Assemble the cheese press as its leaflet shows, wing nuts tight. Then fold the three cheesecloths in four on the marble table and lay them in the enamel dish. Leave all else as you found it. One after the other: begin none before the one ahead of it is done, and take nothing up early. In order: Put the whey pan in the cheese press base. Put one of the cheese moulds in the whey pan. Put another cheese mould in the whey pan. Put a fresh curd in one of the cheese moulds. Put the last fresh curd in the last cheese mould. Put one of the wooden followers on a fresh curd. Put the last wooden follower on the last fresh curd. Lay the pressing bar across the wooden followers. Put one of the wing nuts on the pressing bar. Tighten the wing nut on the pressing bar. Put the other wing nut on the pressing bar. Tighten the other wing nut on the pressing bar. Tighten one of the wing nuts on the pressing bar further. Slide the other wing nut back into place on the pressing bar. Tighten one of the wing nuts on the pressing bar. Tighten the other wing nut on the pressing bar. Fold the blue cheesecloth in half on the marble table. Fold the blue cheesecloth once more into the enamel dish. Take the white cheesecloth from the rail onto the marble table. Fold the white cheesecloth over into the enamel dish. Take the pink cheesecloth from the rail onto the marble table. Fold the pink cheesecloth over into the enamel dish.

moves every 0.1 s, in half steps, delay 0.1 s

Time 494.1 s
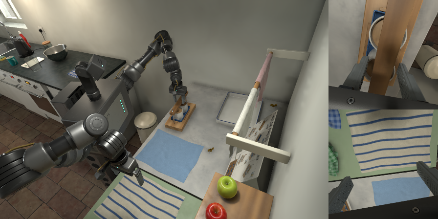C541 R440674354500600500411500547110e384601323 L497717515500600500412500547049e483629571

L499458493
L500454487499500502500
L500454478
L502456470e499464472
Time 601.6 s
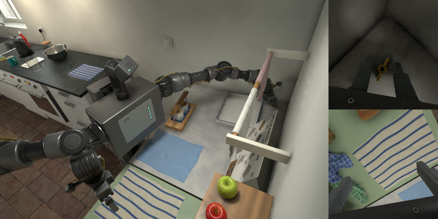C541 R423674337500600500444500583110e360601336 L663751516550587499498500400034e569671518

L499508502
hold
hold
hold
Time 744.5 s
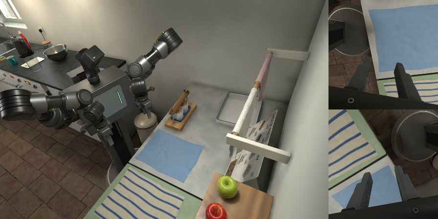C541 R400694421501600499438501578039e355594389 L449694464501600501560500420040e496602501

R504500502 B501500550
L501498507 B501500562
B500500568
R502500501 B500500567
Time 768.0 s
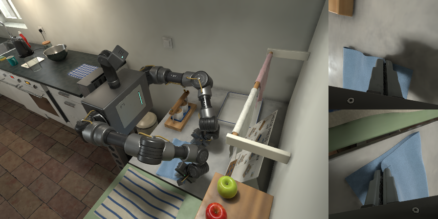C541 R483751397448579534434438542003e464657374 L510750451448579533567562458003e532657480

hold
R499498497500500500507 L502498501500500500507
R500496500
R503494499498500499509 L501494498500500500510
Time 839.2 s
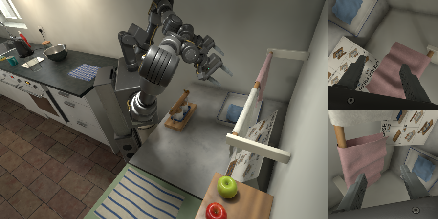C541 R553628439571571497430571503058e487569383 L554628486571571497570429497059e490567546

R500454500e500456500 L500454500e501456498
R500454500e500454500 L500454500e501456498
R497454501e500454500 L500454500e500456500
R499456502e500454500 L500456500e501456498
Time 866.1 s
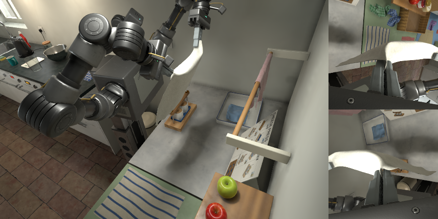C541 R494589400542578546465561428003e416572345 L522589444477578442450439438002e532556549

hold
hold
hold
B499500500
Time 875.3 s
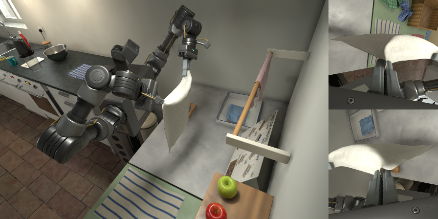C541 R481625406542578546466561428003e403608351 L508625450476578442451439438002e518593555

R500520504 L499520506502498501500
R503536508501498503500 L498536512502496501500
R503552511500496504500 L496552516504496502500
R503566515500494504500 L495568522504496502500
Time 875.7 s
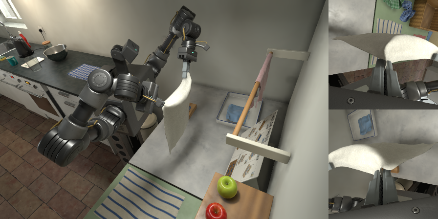C541 R481630408541579547465560428003e403610350 L508630452477578442452439436002e520594556

R503576520500494504500 L494576524504494505500
R501578519502494505500 L493578526504494505500
R501580519502494505500e512530481 L493580526505494503500
R501580519502494505500e512526486 L493580526505494503500
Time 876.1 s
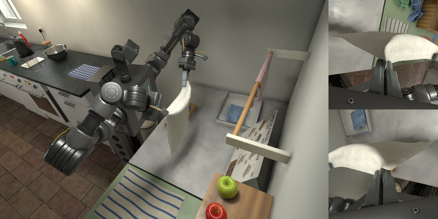C541 R481647412535580548467559427003e407618344 L506647457478580444456440433002e527602561

R501580519500494504500 L493580526505494503500
R501578519500494504500 L493578526503494504500e518526514
R504578518500494504500 L494578524504494502500
R504580518502494505500 L494578524505492503500
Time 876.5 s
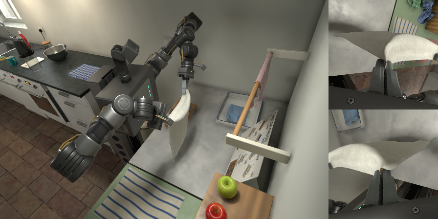C541 R482663416531581550468558425003e411623342 L505663462478581445460441429002e531607564

R505576516500496504500 L498576521505494503500
R509566509500496504500 L503568515504496502500
R514556503 L511558510504496502500
R522544498 L518544500
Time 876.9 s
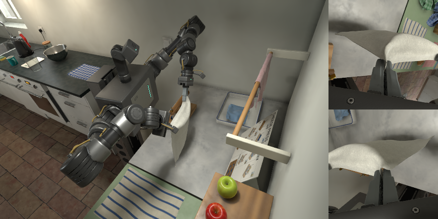C541 R484677418527582551468557424003e417627340 L505677465479582446464443427002e535613564

R525536491 L524536492
R530528486500500500500e520508501 L529530488e512518490
R531528485e518506500 L532528487e512516490
R533526485 L533526485e512516490
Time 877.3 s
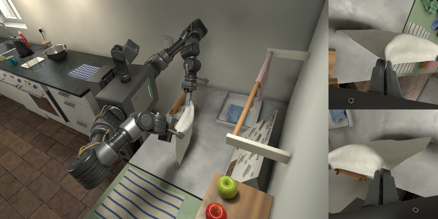C541 R490683416526582551468557424003e421630340 L511683463479582447464443426002e538617562

R533528485 L533528485
R533532485499500497500 L535532485499500497500
R535532485497500496500 L535532485497500496500
R536532483497500496500 L535532485497500496500
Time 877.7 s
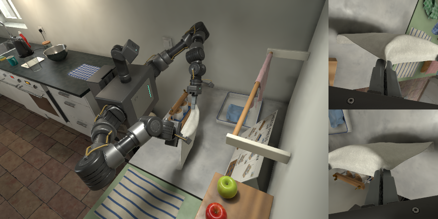C541 R496690413527582551469557424003e426633340 L518690460480582446463443427002e541622559

R536532483498500495500 L535532485497498496500
R535534485498500495500 L538534484498498495500
R536534483 L538534484
R536534483497502496500 L536534483498500495500
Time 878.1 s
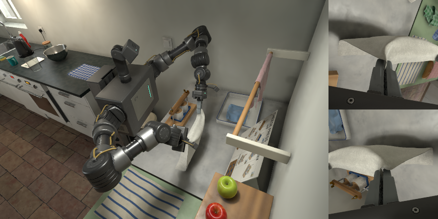C541 R503695410529582550471557423003e429636340 L524695457482582445462443427002e543626557

R538534484498502495500 L535534485
R535534485498500495500e521512502 L537534486497500496500e507518486
R536534483497500496500 L538534484497500496500
R536532483497500496500 L538534484498500495500
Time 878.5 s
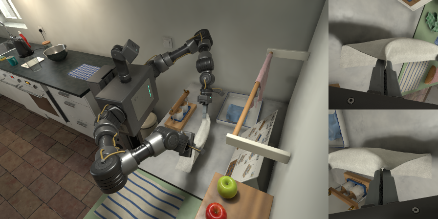C541 R510702406531581549472557423003e434639340 L532702454484581444461443428002e546630554

R536534483498500495500 L535534485498498495500
R538534484498500495500 L536532483
R536532483498502495500 L536532483497500496500
R536532483497502496500 L538534484498500495500
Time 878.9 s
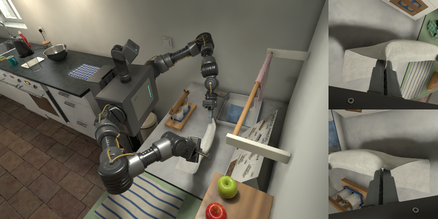C541 R519710403534581548474557422003e440643341 L540710450486581443459443429002e548636550

R535534485497500496500 L537534486
R533530485497500496500 L533530485497498496500
R527526487 L527526487497500496500
R521518491499500497500 L520518492
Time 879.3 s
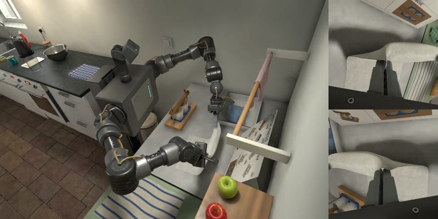C541 R525716399536581547475556421003e444647342 L547716447489581442458443429002e550641547

R514512496499500497500 L512510495
L505504498
R501500498
hold
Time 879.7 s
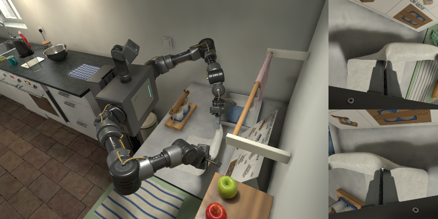C541 R527718399536581546475556421003e445648342 L548718446489581442457443429002e550642546

hold
hold
R495502502 L496504503
R488508505 L489508503
R477516508501500503500 L478516507501500503500
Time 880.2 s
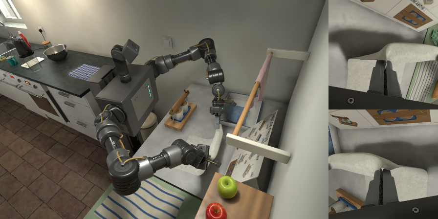C541 R526719399536581546475556421003e444649342 L547719447489581442457443430002e550643547

R469522511502500505500 L469522511503500504500
R461530513503500506500e486510493 L460530515503500506500e503512499
R454534514503500506500 L456534515503500506500e503514499
R451536515503502506500 L453536516503500506500e504516502
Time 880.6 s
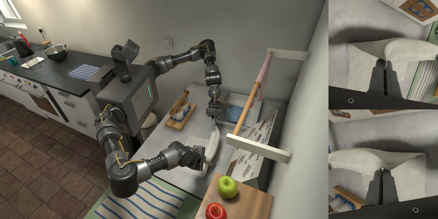C541 R519724402533581548473557422003e442651340 L540724449486581443459443428002e551645547

R451536515503502506500 L453536516503500506500
R453536516503500506500 L455534517503500506500
R455536517503500508500 L455534517503502506500
R458532516 L458532516503502506500
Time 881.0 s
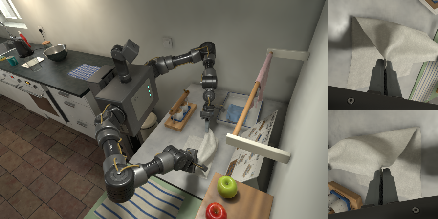C541 R509731405530582549470557424003e438655338 L531731452482582445461443427002e551650547

R460530515502500505500 L462532516502500505500
R463528514503500504500 L465528515502500505500
R467526515503500504500 L467528515502500505500
R469526515503500504500 L469526515503500504500
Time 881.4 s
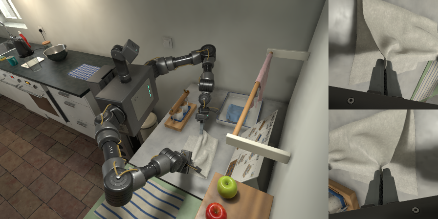C541 R502737408528582550468557424003e436659337 L524737455479582446463443427002e552654548

R469526515502500505500 L467528516503500504500
R467526515 L467526515e502512496
R467526515501500503500 L467526515503500504500
R470524514503500504500 L470522514
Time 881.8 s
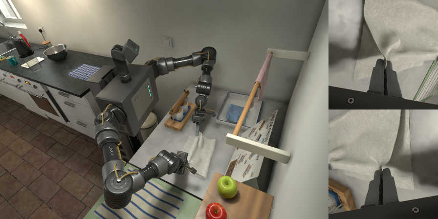C541 R496743411526582551467557425003e435663337 L518743458478582448464443426002e552658547

R474522511 L475520514503500504500
R482514509501500503500 L485514508501498503500
R488510505 L488510505
hold
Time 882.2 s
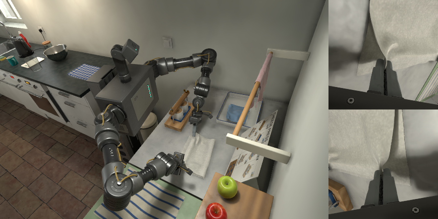C541 R492746413524582552466557426003e434665336 L514746460476582448466443425002e553661547

R497502501
hold
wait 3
R497502501 L499504502
R496506503e503500499 L496508503
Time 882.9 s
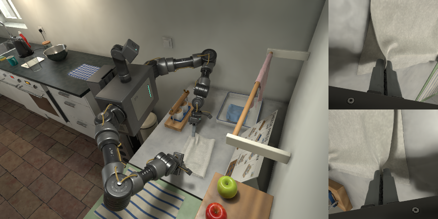C541 R491746413524582552466557426003e434665336 L513746460476582448466443425002e553661547

R494512503e504500500 L494512503
R492514503 L491514504
R492512503 L491512504
R495510502 L494512503
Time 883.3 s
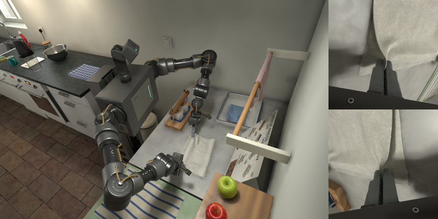C541 R490749413524582552466557425003e434666336 L512749461476582448466443425002e553663547

hold
hold
R500500500
hold
hold
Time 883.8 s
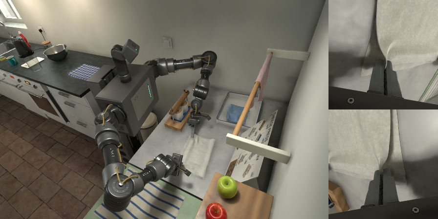C541 R490750414524582552466557426003e434667336 L512750461476582448466443425002e553664547

R500500500500500500504 L500500500500500500510
L500500500500500500505
R498498499500500500508 L499500502500500500506
L501498503
hold
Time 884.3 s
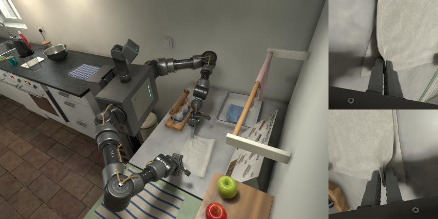C541 R490750413524582552466557426011e434667336 L512750461476582448466443425011e553664547

hold
R501500498500500500507 L500500500500500500507
R499500497
L499500502
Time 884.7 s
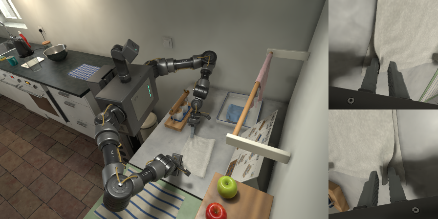C541 R490750413524582552466557426018e433667336 L512750461476582448466443425018e553664548

hold
R497498496500500500506 L502498505500500500505
R495496488 L505496512
R491492479 L509492521500500500503
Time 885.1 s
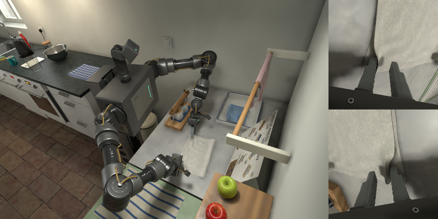C541 R489749413524582552466557426024e432666336 L512749462476582448466443425023e553664549

R486490470 L514490530
R487482468497500501508 L517482532503500499506
R495474470492500503500 L519474524506500497500
R507462479487500507508 L519462510512500495508
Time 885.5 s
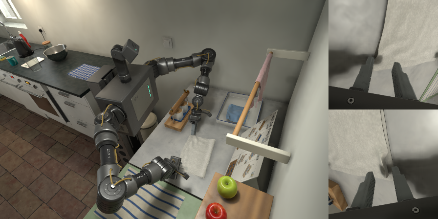C541 R487747407524583551465556425032e427663334 L515747468477583449465444425032e552660555

R515452485482500509500 L522452498518500491500e495422459
R518452491481500510504 L520452492520500492504
R514460494485500508500 L515458492517500493500
R509476496490500506500 L509474496511500497500
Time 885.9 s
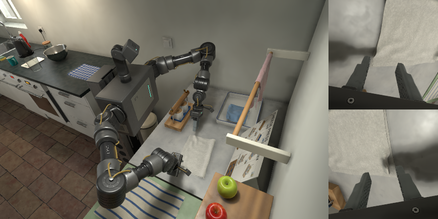C541 R489738404519589541462546419044e433654337 L519738467481589459463454419044e551646548

R505488498
hold
hold
hold
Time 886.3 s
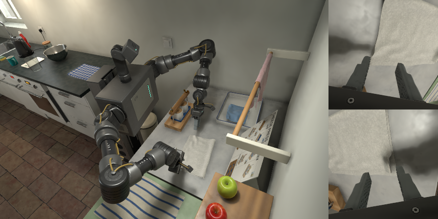C541 R491735404518591539462542418044e435652338 L520735467482591461462458418044e550644546

hold
hold
R499500502
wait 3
R499500506496500498500 L502500492503500499500
R500500513494500499503 L507502483506502501503
R503502524489500499500 L514502469512502504500
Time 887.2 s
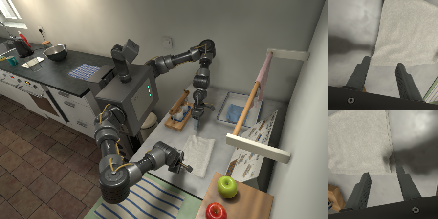C541 R490736404518591538462542418044e435652338 L520735467482591462462458417044e550644545

R505504534484502496504e559478529 L521504457518502505504
R505506546480504496500 L525506443522504505500
R504506552478504495500 L527506435524504506500
R505504555475504496500 L527506431526504507500
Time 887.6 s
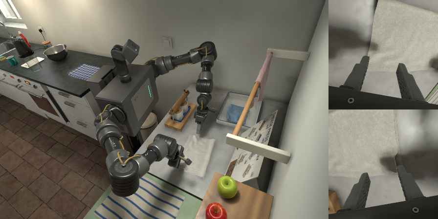C541 R491737412521594526461533414048e451647346 L524736457478594475461468414048e548642527

R505504555475504496503 L526506433526504507503
R508506554478502495500 L524508433524504506500
R509510552480502496500 L520508436522504505500
R510514550480502499500 L510514442521504502500
